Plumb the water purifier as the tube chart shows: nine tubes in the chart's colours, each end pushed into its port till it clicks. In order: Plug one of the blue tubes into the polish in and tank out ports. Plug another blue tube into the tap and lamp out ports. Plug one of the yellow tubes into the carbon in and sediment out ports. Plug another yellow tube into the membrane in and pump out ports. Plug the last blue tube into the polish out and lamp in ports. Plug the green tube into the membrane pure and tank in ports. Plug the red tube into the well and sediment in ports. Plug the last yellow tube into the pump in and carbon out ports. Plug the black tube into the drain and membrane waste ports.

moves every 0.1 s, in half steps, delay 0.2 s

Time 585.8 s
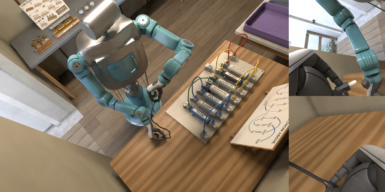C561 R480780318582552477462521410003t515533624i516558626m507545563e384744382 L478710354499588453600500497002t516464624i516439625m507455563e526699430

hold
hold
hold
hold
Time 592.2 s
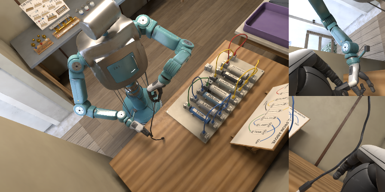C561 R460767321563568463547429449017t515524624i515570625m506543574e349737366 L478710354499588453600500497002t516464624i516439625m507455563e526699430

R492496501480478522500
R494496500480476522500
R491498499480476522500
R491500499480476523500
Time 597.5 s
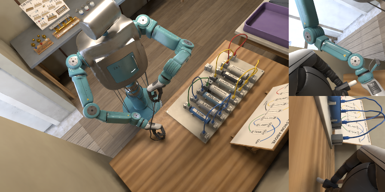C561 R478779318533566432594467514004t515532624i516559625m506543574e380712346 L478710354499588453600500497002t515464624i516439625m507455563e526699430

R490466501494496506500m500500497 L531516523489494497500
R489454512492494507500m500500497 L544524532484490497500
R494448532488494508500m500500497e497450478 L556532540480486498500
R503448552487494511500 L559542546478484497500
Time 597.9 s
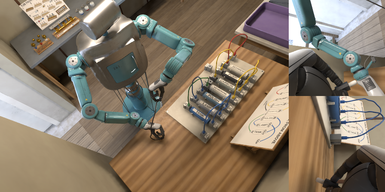C561 R476775318532565431594470516003t515533624i517559625m507543570e378709344 L482712356500586449600499500002t515464624i516439625m507455563e529701435

R513452570487494513500m500500497 L559552546475484496500
R516456581485494513500 L554558543475484496500
R518458587485492511500m500500497e546466504 L547566541475484496500
R520458586485492511500 L545572540475484496500
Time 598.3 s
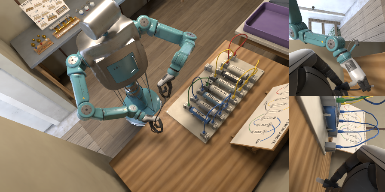C561 R476764328531561427595479523003t515534624i517559625m507544566e380699341 L495720364509576436599498512002t515464624i516439625m507455563e535709457

R520458586487494511500 L545574540475484496500
R520458584487494511500m500501499e543496515 L544572538475484496500
R517462577487494511500e531516517 L539564534478484497500
R514468567489494510500e529516518 L532554527482486497500
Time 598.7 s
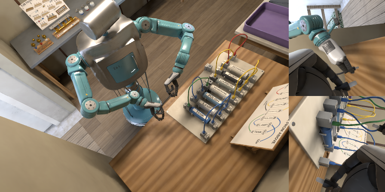C561 R480755346530555422595490530003t515534623i517559625m507544564e390692342 L506735373520563425597498524002t515464624i516439625m507455563e534712481

R511476547492496507500 L523538520487492498500
R508486529495498504500 L515524514491494499500
R504492513 L508512506
hold
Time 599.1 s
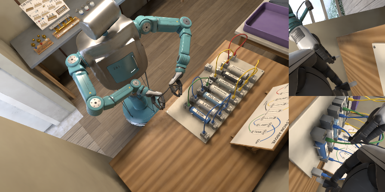C561 R483748360530550419594499534003t515534623i517559625m507545563e396694345 L513746378528551419594501533002t515464624i516439625m507455563e532710494

R500500500
hold
hold
hold
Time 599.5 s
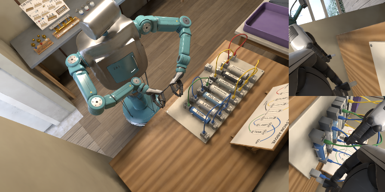C561 R484747362530550419594500534003t515534623i517559625m507545563e398694346 L514747379529550418594501534002t515464624i516439625m507455563e531710495

hold
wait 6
Rt503515495
hold
hold
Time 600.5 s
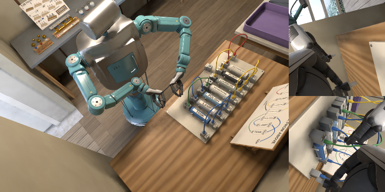C561 R484747362530550419594500534003t515534623i517559625m507545563e398694346 L514747379529550419594501534002t515464624i516439625m507455563e531710495

hold
hold
hold
hold
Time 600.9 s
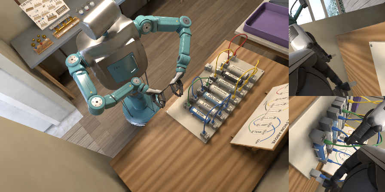C561 R484747362530550419594500534003t516533624i517559625m507545563e398694346 L514747379529550419594501534002t515464624i516439625m507455563e531710495

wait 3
B500501501
B498509506
B495521513
B491534521
B488544528
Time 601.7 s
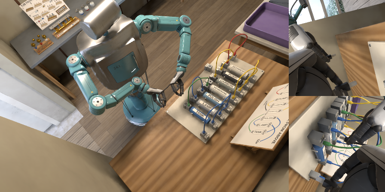C561 R486747364531550419593499536003t517533624i517559625m507545563e400694347 L516747382531550419593501536002t515464624i516439625m507455563e532710497

B486552533
B485556536
B484558537
B484557536
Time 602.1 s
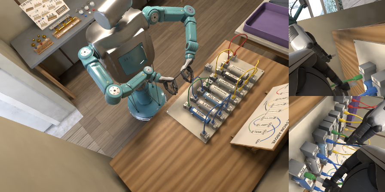C561 R509747387538550422590500544003t517533624i517559625m507545563e422694360 L537747408538550422590501544002t515464624i516439625m507455563e542710521

B486553534
B488547530
B490537524
B493526517
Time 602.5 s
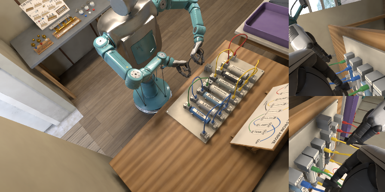C561 R534747418546550427585500553003t517533624i517559625m507545563e450694382 L560747441546550427584501553002t515464624i516439625m507455563e551710555

L497500497 B496513509
hold
hold
hold
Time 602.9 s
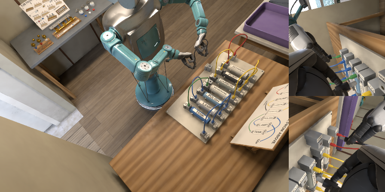C561 R543747431549550429582500557003t517533624i517559625m507545563e463694393 L567747456549550429582501557002t515464624i516439625m507455563e554710572

hold
hold
hold
hold
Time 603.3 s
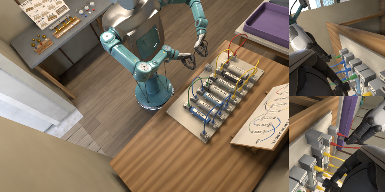C561 R542747430550550429582500557003t517533624i517559625m507545563e463694393 L567747455549550429582501557002t515464624i516439625m507455563e554710571

hold
hold
hold
Le492514501
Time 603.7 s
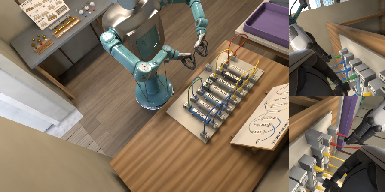C561 R542747430550550429582500557003t517533624i517559625m507545563e463694393 L567747455549550429582501557002t515464624i516439625m507455563e554710571

Le478534499
Le470548497
L500500500e464552493
Le460556488
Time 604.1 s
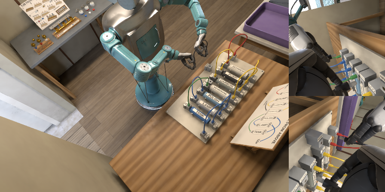C561 R542747430550550429582500557003t517533624i517559625m507545563e463694393 L567747455549550429582501557002t515464624i516439625m507455563e552714571

Le457558485
Le458556480
Le470536485
hold
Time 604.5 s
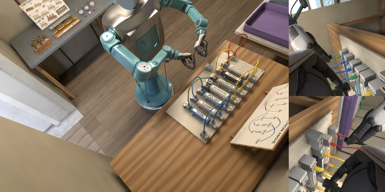C561 R542747430550550429582500557003t517533624i517559625m507545563e463694393 L567747455549550429582501557002t515464624i516439625m507455563e544726569

hold
hold
hold
hold
hold
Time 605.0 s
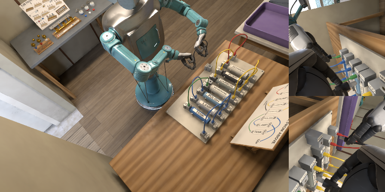C561 R542747430550550429582500557003t517533624i517559625m507545563e463694393 L567747455549550429582501557002t515464624i516439625m507455563e540730567

Re495512497
Re480542496
R500500500e466568499
Re461576504
Re461578511
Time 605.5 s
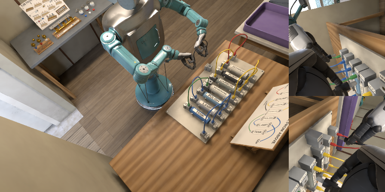C561 R542747430550550429582500557003t517533624i517559625m507545563e461698393 L567747455549550429582501557002t515464624i516439625m507455563e540730567

Re463576516
Re463574523
Re464570531 Lt502485495i503517494
Re466568537
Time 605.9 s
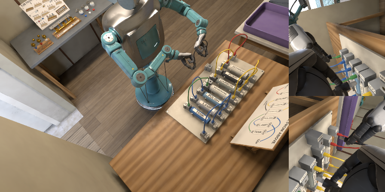C561 R542747430549550429582500557003t517533624i517559625m507545563e453714395 L567747455549550429582501557002t515464624i516439625m507455563e540730567

Re468566542
R498502501e470562548
Rt500515495e480538534 L500500500
hold
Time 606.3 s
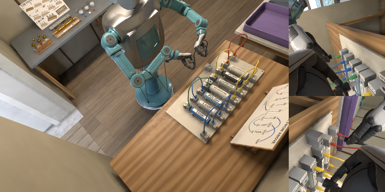C561 R542747430550550429582500557003t517533624i517559625m507545563e446729402 L567747455549550429582501557002t516465624i516440625m507455563e540730567

hold
hold
hold
hold
hold
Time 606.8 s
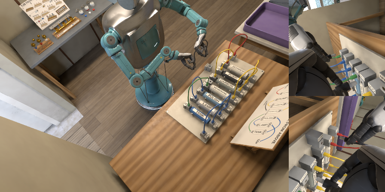C561 R542747430550550429582500557003t516533624i517559625m507545563e443734407 L567747455549550429582501557003t516465624i516440625m507455563e540730567

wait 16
Rt502515495
hold
hold
hold
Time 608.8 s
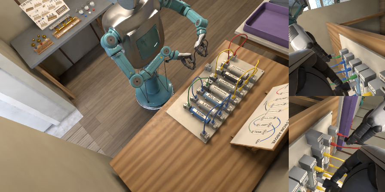C561 R542747430550550429582500557003t516533624i517559625m507545563e443733407 L567747455549550429582501557003t516465624i516440625m507455563e540730567

R506500494497500499500 L503504497
R515502487495500497500 L508510491
R524506477494500496500 L516520484
R530512469494500496500 L522528478499500498500
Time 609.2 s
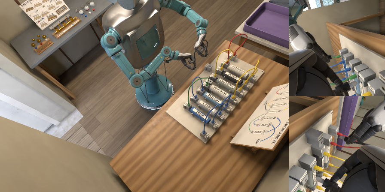C561 R543747429550549428582500557003t516533624i517559625m507545563e443733406 L567748454549550429582501557003t516465624i516440625m507455563e540730567

R532516468494500496500 L525534475
R527518474495500497500 L525536475497500499500
R518516484 L522530478
R509512491 L517522482
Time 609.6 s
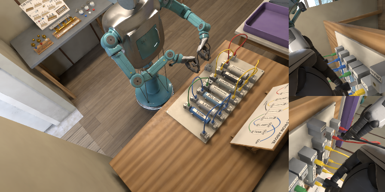C561 R549749423551544426582500557003t516533624i517559625m507545563e444732406 L572754449549549428582501557003t516465624i516440625m507455563e540733562

R504506494 L511516488
L506510494
L504506499
L502502499
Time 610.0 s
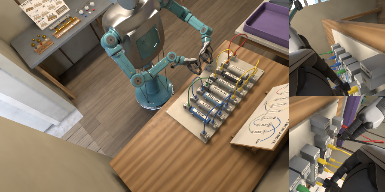C561 R551751421551543426582500557003t516533624i517559625m507545563e445732406 L575759446549548428582501557003t516465624i516440625m507455563e541735556

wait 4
R498500501
R497500499
hold
hold
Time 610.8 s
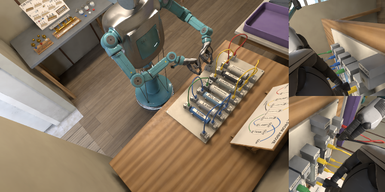C561 R551751421551544426582500557003t516533624i517559625m507545563e445732406 L575759446550549428582501557003t516465624i516440625m507455563e541736556

hold
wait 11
L500506500504500499500
L500514500506500500500
L501516502506500500500
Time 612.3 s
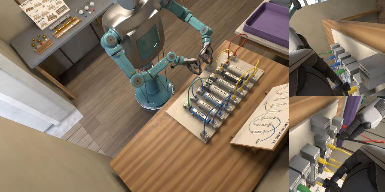C561 R551751421551544426582500557003t516533624i517559625m507545563e445732406 L575759446550549428582501557003t516465624i516440625m507455563e541736556

L500514500
L500514500
L500512500
L501512502
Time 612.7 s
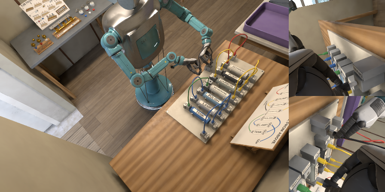C561 R551751421551544426582500557003t516533624i517559625m507545563e445732406 L576762446550551430582498557003t516465624i516440625m507455563e541736555

L501512502
L501516504
L503518503
hold
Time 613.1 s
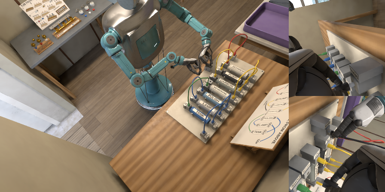C561 R551751421551543426582500557003t516533624i517559625m507545563e445732406 L575764446550550429582499557002t515465624i516440625m507455563e540736555

hold
hold
hold
hold
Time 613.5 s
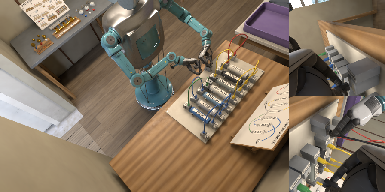C561 R551751421551543426582500557003t516533624i517559625m507545563e445732406 L576765446550550429582499557002t515465624i516440625m507455563e540737555

hold
hold
hold
hold
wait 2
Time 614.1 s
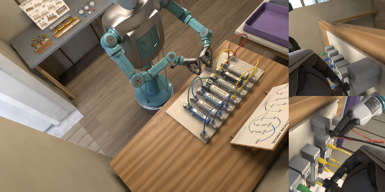C561 R551751421551543426582500557003t516533624i517559625m507545563e445732406 L576765446550550429582499557002t515465624i516440625m507455563e540737555

hold
L501506502t502489497i502511497
L501504502t500498499i500503499
L501502502t500501500i500499500
L502498499t500502500i500499500
L501486496506500506500t500502500i500499500
L500476494515500512500t500502500i500498500
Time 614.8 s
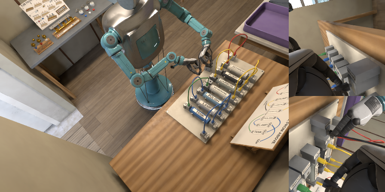C561 R551751421551544426582500557003t516533624i517559625m507545563e445732406 L576765446550551430582499557004t515466624i515438625m507455563e540737555

L501474496517498513500
L501476496516498511500i500500499
L499484498511498507500t500502500i500501500m500500502
Lm500503504
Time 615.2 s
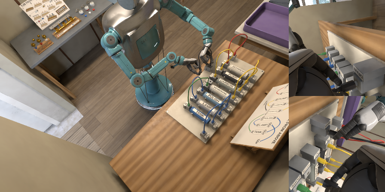C561 R551751421551543426582500557003t516533624i517559625m507545563e445732406 L576762445546560435582500557008t515468624i515436625m507455563e544734553

L500500500501500502500i500500501m499500505
Lm499500504
Lm499498505
Li500500499m500500506
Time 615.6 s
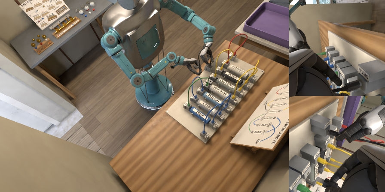C561 R551751421551543426582500557003t516533624i517559625m507545563e445732406 L575760445545565438581499558009t515470624i515436625m507457566e546732552

hold
Lm500501503
Lt500498500i499501500
Lt501495500i500503501m500500501
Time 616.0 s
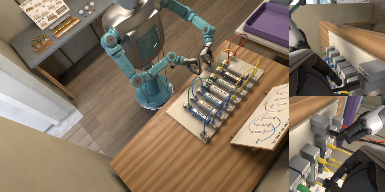C561 R551751421551544426582500557003t516533624i517559625m507545563e445732406 L575760445544565438581500558009t515470624i516437625m506456572e546732552

Lt500495500
Rt503516495 Lt500495500i501505500
Lt500496500i501506500
Lt500496500i500506500
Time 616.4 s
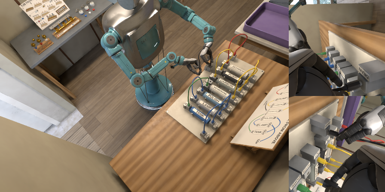C561 R551751421551544426582500557003t516533624i517559625m507545563e445732406 L575760445544565438581500558004t515466624i515438626m506457574e546732552

Lt500495500i500506500
Lt500501500i501507499
Lt500495498m500500499
L500502500t501489497i502511497m500500497
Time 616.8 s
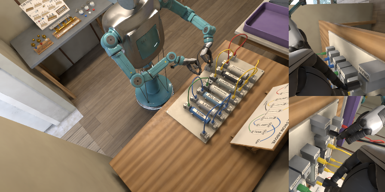C561 R551751421551543426582500557003t517534624i517559625m507545563e445732406 L575760445544565438581500558000t515463625i516444627m506456574e546732552

Lt501486496i502512496
Lm500500497
Lt501485495i502513495m500500497
L500504500t501486496m500500497
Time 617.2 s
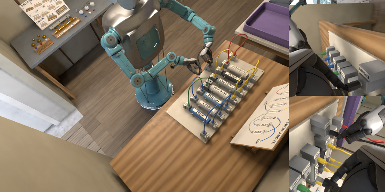C561 R551751421551543426582500557003t517534624i517559625m507545563e445732406 L575760445545564438581500558000t515464625i516446626m506456572e546732552

L500508500m500500497
L501514502m500500497
L502522506
Rt501515495 L503526508m500500497
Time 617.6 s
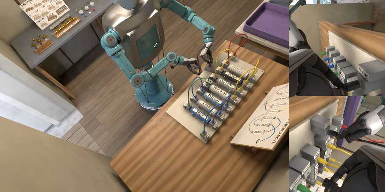C561 R551751421551543426582500557003t517534624i517559625m507545563e445732406 L575760445545564438581500558000t515462625i516445626m506456568e546733552

L503530508
L503532508
L503534508m500499498
L504530507
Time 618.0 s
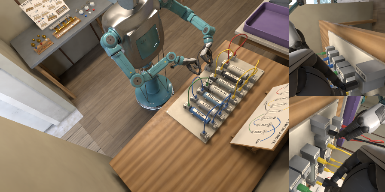C561 R550751421551543426582500557003t517534624i517559625m507545563e445732406 L576761446545563437581500558000t512461624i516444627m506456565e545733552

L503530508
L503530508
hold
hold
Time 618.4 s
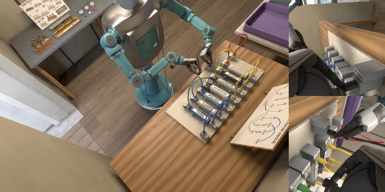C561 R550751421551543426582500557003t517534624i517559625m507545563e445732406 L576762446545562436581501558000t512460624i516443627m506455563e545733552

L503528508t504491497i502515495
L502526506t504500499i501505498m500500502
L502520506504500501500t504511500i500492499m500501508
L501514504t503515500i499487499m500501509
L497504505502500499500t502514500i500488498
L493484504497500499500t500507500m500501504
R504500499t500515495 L487478517i500499500m500500502
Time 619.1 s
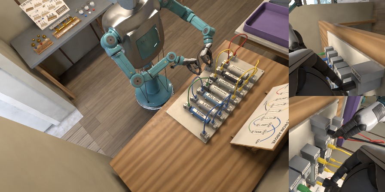C561 R551752421551544426582500557003t517534624i517559625m507545563e445732406 L576764447544564437582500558008t515469624i515435626m506456570e545734553

R511502496 L482474529
R525506494499500503500 L478470543
R536508488499500504500 L478466554
R547510484499500504500 L487460561
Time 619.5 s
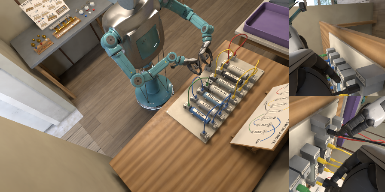C561 R552752421551543426582500557003t516534624i517559625m507545563e446732406 L573760450545563437581500558018t515476624i515430625m506457574e544732558

R553512482499500504500 L496456565e492462564
R553514482500500506500 L508458561
R547516482 L515464552
R536518482499498503500 L516474535
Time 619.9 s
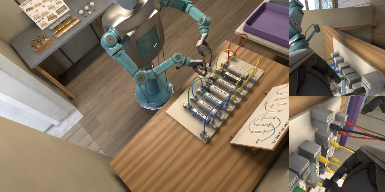C561 R562754417550545425582503557003t516534624i517559625m507545563e453729409 L570751463545563437581500558018t515476624i515430626m506456574e543724571

R527520485 L511484522
R516516491 L508492510
R509510495
R503506497 L500500500
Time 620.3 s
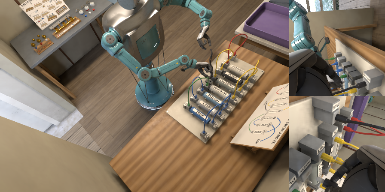C561 R570758414549545425582506557003t516534624i517559625m507545563e459725412 L573745471545563436582501558018t515476624i515430626m506456574e543719578

hold
hold
hold
hold
